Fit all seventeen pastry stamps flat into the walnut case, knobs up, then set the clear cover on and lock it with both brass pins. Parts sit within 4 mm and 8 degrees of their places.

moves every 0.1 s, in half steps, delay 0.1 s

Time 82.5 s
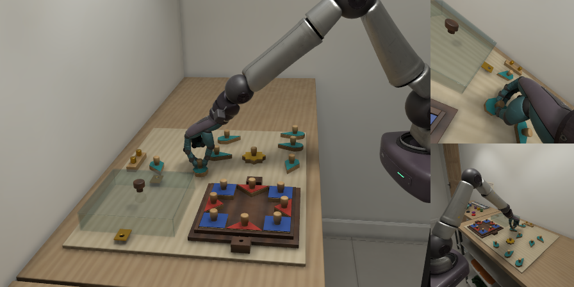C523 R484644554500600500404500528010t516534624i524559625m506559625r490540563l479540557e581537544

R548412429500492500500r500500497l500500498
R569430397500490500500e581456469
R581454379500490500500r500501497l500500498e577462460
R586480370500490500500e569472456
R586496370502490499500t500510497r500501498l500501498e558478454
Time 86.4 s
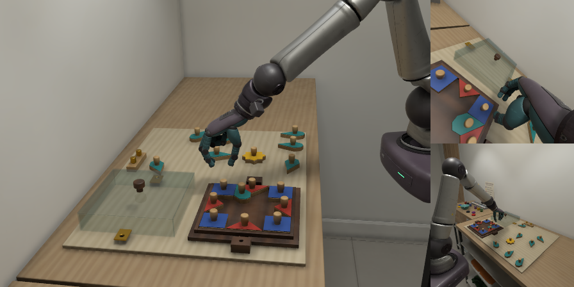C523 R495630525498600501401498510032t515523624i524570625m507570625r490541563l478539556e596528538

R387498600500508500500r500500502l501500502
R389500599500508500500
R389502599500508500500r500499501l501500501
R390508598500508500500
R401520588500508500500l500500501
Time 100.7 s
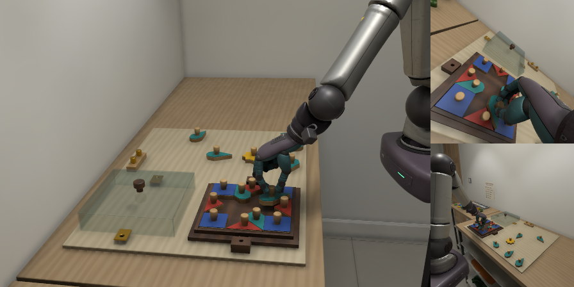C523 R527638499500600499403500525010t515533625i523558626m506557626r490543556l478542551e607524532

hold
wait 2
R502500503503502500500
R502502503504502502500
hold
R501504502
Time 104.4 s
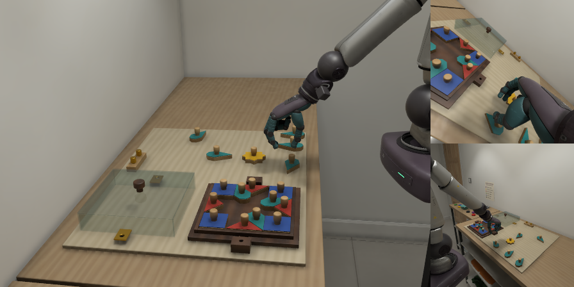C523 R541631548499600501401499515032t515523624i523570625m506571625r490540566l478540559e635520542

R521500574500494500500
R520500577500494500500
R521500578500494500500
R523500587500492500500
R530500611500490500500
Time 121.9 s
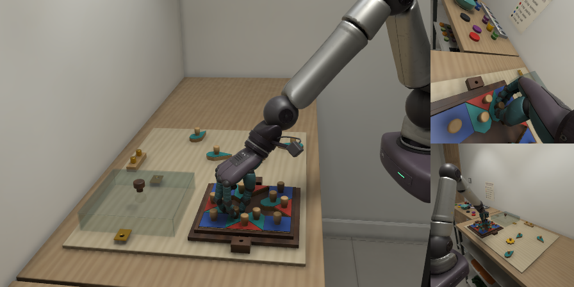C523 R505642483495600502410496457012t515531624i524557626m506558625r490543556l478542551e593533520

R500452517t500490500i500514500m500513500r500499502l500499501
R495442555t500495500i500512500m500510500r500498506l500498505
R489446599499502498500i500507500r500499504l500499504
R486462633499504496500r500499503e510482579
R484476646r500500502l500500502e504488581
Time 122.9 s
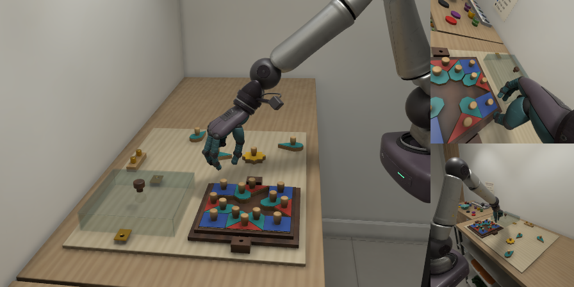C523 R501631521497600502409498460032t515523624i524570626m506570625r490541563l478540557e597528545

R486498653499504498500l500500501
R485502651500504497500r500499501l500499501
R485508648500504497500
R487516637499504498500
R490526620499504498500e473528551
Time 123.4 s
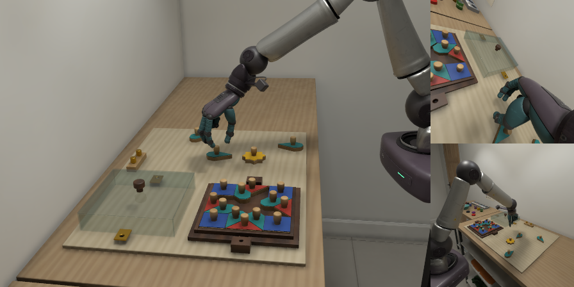C523 R497631559499600501407500462032t515523624i524570626m506570625r490540566l478539559e594531560

R494534585e472528540
R497538551
R499528523
hold
hold
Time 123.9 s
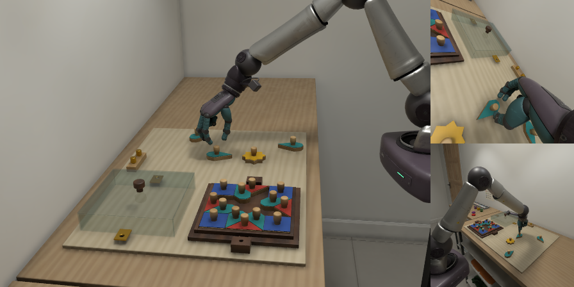C523 R495638577500600500407500464032t515523624i524570626m506570625r490540566l478539560e589536569

hold
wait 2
R500498497
R502498496
hold
hold
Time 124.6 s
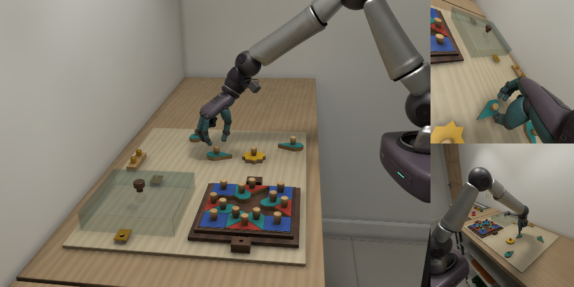C523 R495639577500600500407500464032t515523624i524570626m506570625r490540566l478539560e589537569

hold
R502514499t500505500i500494500m500496500
R502528499
R502534499i500494500m500496500
R503528500t500504500i500494500m500495500
R503516500t500504500i500494500
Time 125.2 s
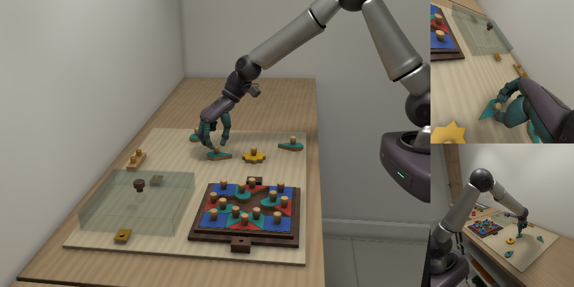C523 R495643577500600500407500464023t515528624i524564626m506567625r490540566l478539560e588538570

Rt500504500i500494500m500495500
R502502499t500504500i500494500m500495500
R502500499t500504500i500494499m500495500
Rt500499500i499499499m500495500
Rt500504499i499497499m500499499
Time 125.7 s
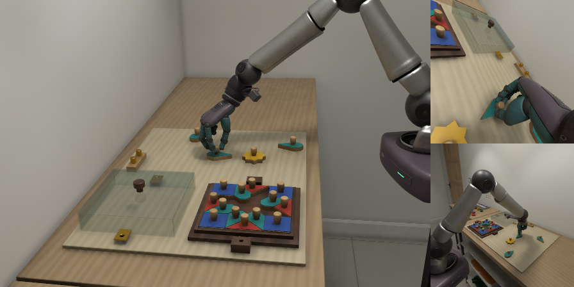C523 R495645577500600500407500464011t515532625i525556626m506559626r490540566l478539560e587539571

Rt501509497i499496498m500498498r500500498l501501498
R502496499t501510497i499496499r500500497
R502474499i499496499r500500497l501500497
R504448492i499495499m499496499r500500497l501500498
R512418469500504500500r500500497l500500498
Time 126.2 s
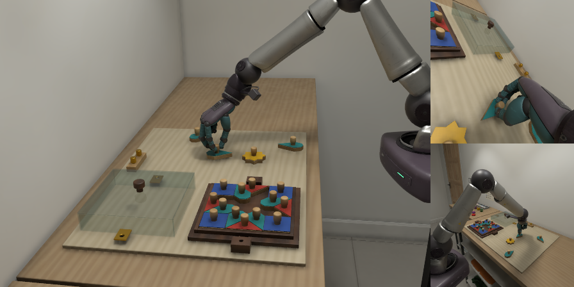C523 R495643576500600500407500464010t515533624i524556626m507560625r490540563l479539557e588538571

R524404441500508500500r500500497l500500498
R534414407500514500500t501508498m500496498r500500497l500500498
R544436383500516500500l500501498
R548462368500518500500t501510498i498495498m500495498r500501498l500501498
R552480362500518500500t501511497i498494498m500495498r500501498l500501498
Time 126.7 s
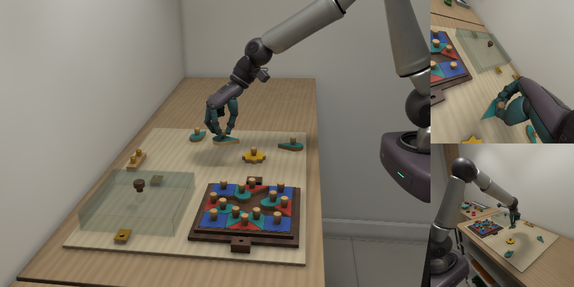C523 R501626559500600500404500472009t515533624i524555626m506559625r490540559l479540553e599528557

R552492362500518500500l500501498
R551496365500518500500i499494498r499501499
R549498369500518500500l500501499
R549498369498518501500e540492449
R548498370497518500500r500502499e533494460
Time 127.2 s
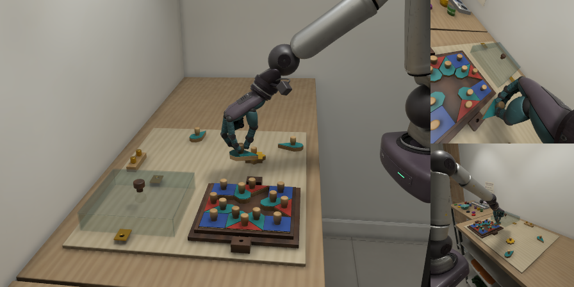C523 R512624528500600501401500486009t515533624i524555626m506559625r490541557l478542551e611523540

R548498370497518500500e528498460
R549500369500520500500e522500452
R550502364500520500500e518504446
R543518378500518500500
R534548407500514500500
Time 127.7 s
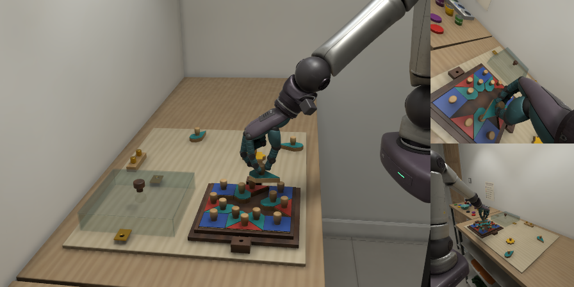C523 R522625498500600501400500500009t515534624i524555626m506559625r490543556l478542551e617522529

R522568445
R511568475
R505548494
R504524502
R504506502498500501500
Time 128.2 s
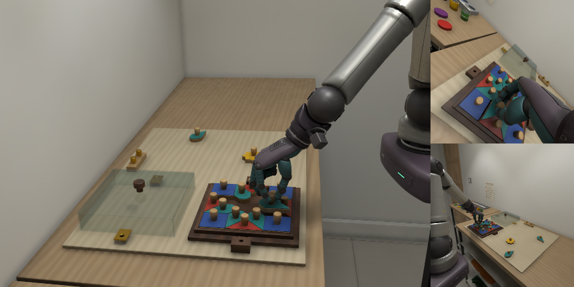C523 R525637488500600501400500505009t515534624i524555626m506559625r490543556l478542551e614526516

R501500502
hold
hold
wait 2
R501498504
hold
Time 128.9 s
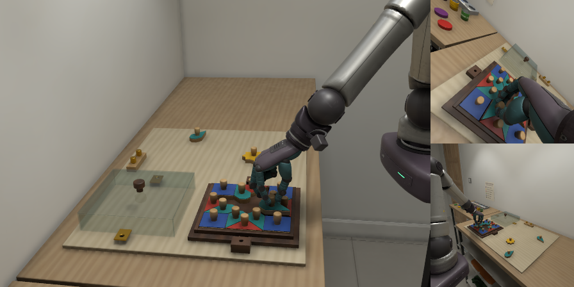C523 R525638488500600501400500505009t515534624i524555626m506559625r490543556l478542551e613526516

hold
R502498503
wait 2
R502500503496498505500
R504502502493496507500
hold
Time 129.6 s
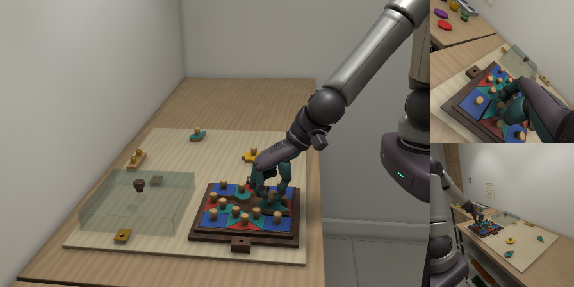C523 R525638488498600500400498505009t515534624i524555626m506559625r490543556l478542551e614526515

R504504502
R501508502498498501500
R501516502
R503518500
R506516501500502500500
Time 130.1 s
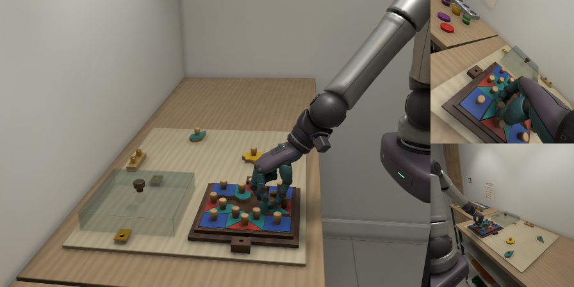C523 R525640488497600497400497503009t515534624i524555626m506559625r490543556l478542551e614527513

R506510501
R504506502
hold
R501502502
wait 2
Rt500505499i499497499m500497499
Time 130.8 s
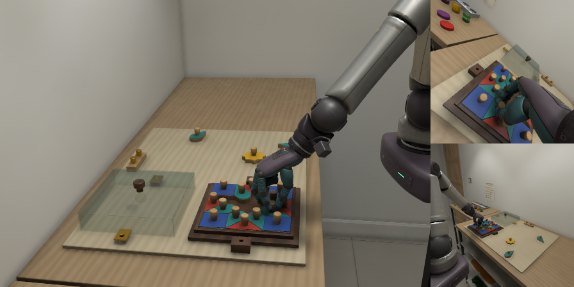C523 R526642488496600497400496504008t515534624i524555626m506559625r490543556l478542551e614528511

R501500502t501500500i500501500m500499500
Rt500498500i500502500m500502500
R502494503t500496500i500504500m500504500
R502474506t500490500i500514500m500511500r500499502l500499501
R497452517t500490500i500515500m500511500r500500504l500500503
R481444553500502500500t500495500i500510500m500506500r500499504l500499503
R466448593r500498506l501498506
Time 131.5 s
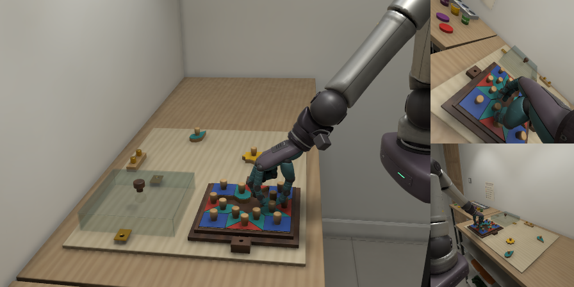C523 R526638489496600497400497504029t515524624i524568626m506569625r490542558l478541552e615526515

R455464626500504500500r500498505
R451476638500504500500r500499504l500500503
R449488642502504499500r500500502l500500502
R447494643502504499500r500500502
R447496646502504499500
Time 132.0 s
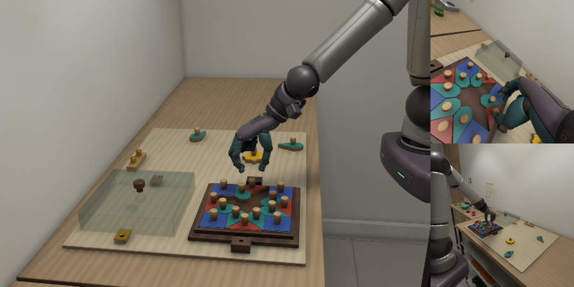C523 R515631517497600498400498507033t515523624i524571626m506571625r490540565l478540559e612523530

R448498648500504500500
R448498648502504499500
R451498648502506499500
R450498646
R450498646501504502500
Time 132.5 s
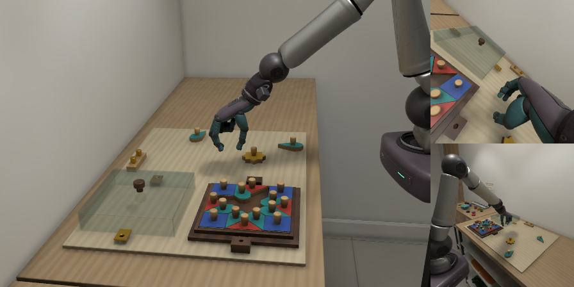C523 R503631549499600499400499510033t515523624i524571626m506571625r490540566l478539559e603525547

R450498646501504502500
R450498646502504499500
R450498644502504499500
R449500642502506499500
R449502642
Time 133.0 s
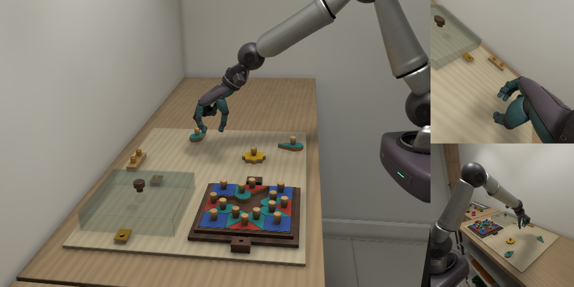C523 R492631582500600499401500513033t515523624i524571626m506571625r490540566l478539559e595532566

R449506639500504500500
R454516629500504500500
R461526611e463566566
R472534579503504500500e472556550
R485536548e479540532
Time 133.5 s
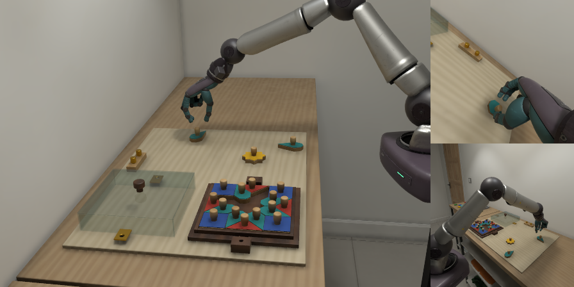C523 R481634611500600499401501516033t515523624i524571626m506571625r490540566l478539559e587545583

R494526519e486522515
R500512507e493510505
Re497504502
hold
hold
R500514497t500505500i500493500m500495500
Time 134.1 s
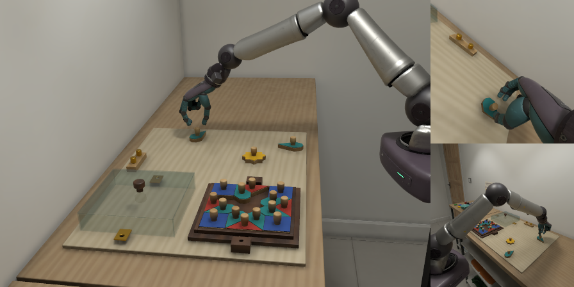C523 R480639616500600500401500517033t515523624i524571626m506571625r490540566l478539559e584551588

R500528497
R503534498t500505500i500493500m500495500
R503526498t500504500i500493499m500495500
R503516498t500504500i500493500m500495500
Rt500504500i499494500m500495500
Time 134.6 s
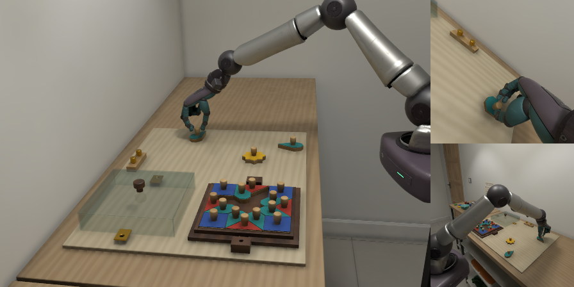C523 R480643615500600500401500517021t515528624i524563626m506565625r490540566l478539559e583553588

Rt500504500i499494500m500495500
Rt500499500i500499499m500495500
R503498500t500499500m500495500
Rm500495500
Rt501505499i499498499m500500499
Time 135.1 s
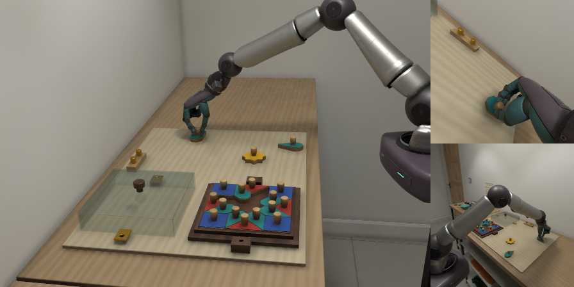C523 R480645615500600500401500517013t515530625i524558625m506557626r490540566l478539559e583553589

Rt501510497i499496499m500499498r500500499l501500499
Rt501513497i499494499m500497498r500500497l501500497
R502498496t501509498i499495499
Ri499494498r500500497
Rr500500497l500500498
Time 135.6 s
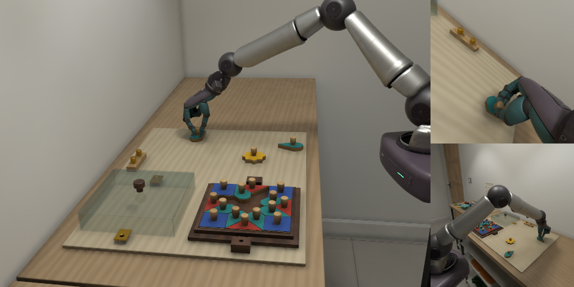C523 R480645616500600500401500517010t515532624i524557626m506556625r490540564l479539557e583553589

Rl500500498
Rr500500497l500501498
hold
Rr500501497l500501498
R502484496
R504458495
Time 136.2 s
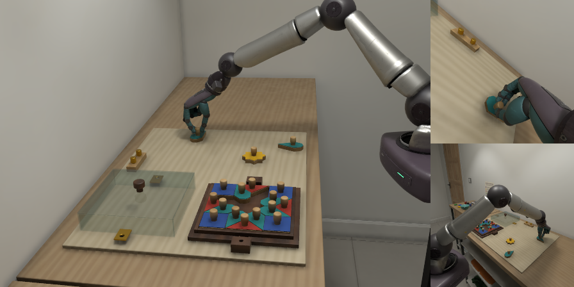C523 R480645615500600500401500517010t515532625i524557625m506556625r490540559l478541554e583553589

R509428479r500501499l500501499
R521402453
R534400417500498500500
R546420386r499501499
R556448365
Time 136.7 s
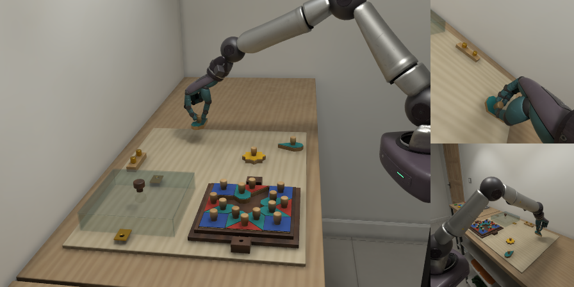C523 R483630608500600500401500517010t515532625i524557625m506556625r490542557l478542552e589543582

R560472357t501510497l500500499
R562488355t501511497i498494498m500496498r500501499
R562496353t501512497i498493498
R562498353498498501500
R562498353t501510497i499494498
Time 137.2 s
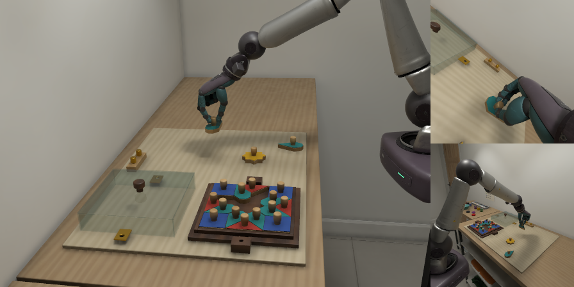C523 R495623576500600501401500516009t515532624i524557626m506556625r490543556l478542551e600529561

R562500355t501509498m500497499
R560500354t501508498
R560498354t501509497m500496498
R560498354499498498500t502511497
R562498353t502512497i498493498m499495498
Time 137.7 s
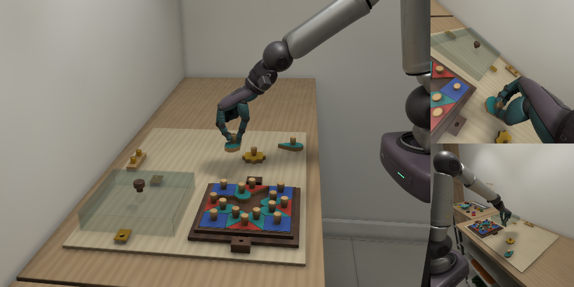C523 R508623543499600500401499515010t514532625i524557626m506556625r490543556l478542551e610523544

R560500354
R554520373
R541554407
R525576443
R513576474t501508498i499494498m500498499e457514467
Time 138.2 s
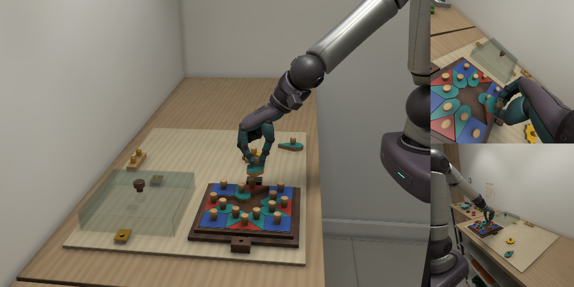C523 R519625514499600500401499514009t515532625i524557626m506556625r490543556l478542551e615522535

R507554493
R504528502
hold
hold
R501498502
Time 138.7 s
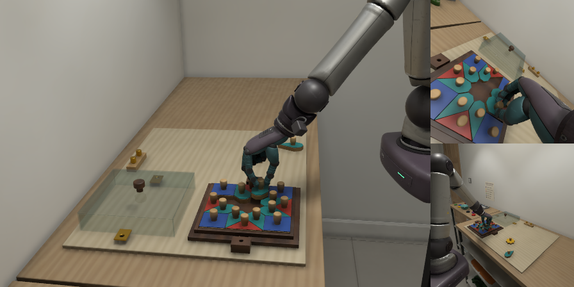C523 R521638509500600500401500514010t514532625i524557626m506556625r490543556l478542551e609524530

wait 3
R501498504
hold
R501498504
hold
hold
R502500503498506504500
R505500504495510506500
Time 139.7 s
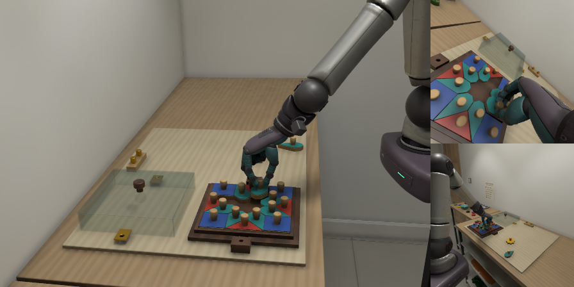C523 R521638509500600500401500514010t514532625i524557626m506556625r490543556l478542551e608524530

R505502504
R504504502498504504500
R501510502
R501514502
R502516503
